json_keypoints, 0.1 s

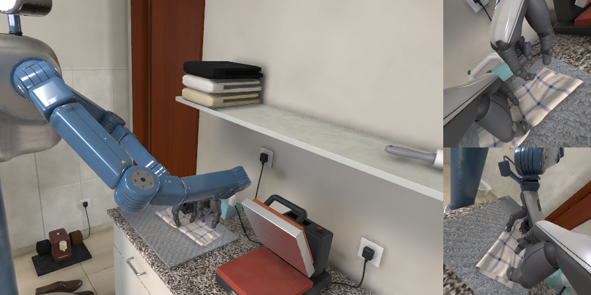R 633 -478 84, 0 1 -100, -16 99 1, 23, tips 21 35 177, 22 97 178, 9 62 105, -14 57 94, -30 56 85. L 593 -356 34, 0 0 -100, -100 6 0, 27, tips 21 -33 177, 21 -101 178, 8 -62 105, -14 -57 94, -31 -56 84. Camera -137 -1450 862, 61 72 -33, 78 -62 7
{"right": {"points": [633.5, -478.7, 204.2, 636.9, -498.7, 84.0, 629.9, -456.8, 84.4], "thumb": [21.4, 35.4, 176.8], "index": [21.9, 97.0, 177.8], "middle": [9.1, 61.5, 105.2], "ring": [-13.9, 57.0, 93.9], "little": [-30.1, 55.7, 84.5]}, "left": {"points": [593.7, -355.8, 153.6, 569.7, -354.6, 33.7, 617.0, -357.4, 33.5], "thumb": [21.0, -32.9, 176.5], "index": [21.4, -101.2, 177.8], "middle": [8.5, -61.8, 105.1], "ring": [-14.1, -57.0, 93.7], "little": [-30.5, -55.6, 84.4]}}

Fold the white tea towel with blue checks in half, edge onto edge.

{"right": {"points": [633.5, -478.8, 204.1, 636.9, -499.2, 84.0, 629.9, -456.7, 84.3], "thumb": [21.4, 34.9, 177.1], "index": [21.6, 97.4, 177.5], "middle": [8.2, 61.5, 105.2], "ring": [-14.0, 57.5, 93.6], "little": [-30.4, 55.6, 84.6]}, "left": {"points": [594.0, -355.3, 162.1, 569.0, -353.1, 42.1, 618.7, -356.8, 42.1], "thumb": [21.6, -34.1, 176.6], "index": [20.8, -101.4, 177.8], "middle": [8.3, -61.7, 105.1], "ring": [-14.2, -57.0, 93.8], "little": [-30.2, -55.6, 84.6]}}
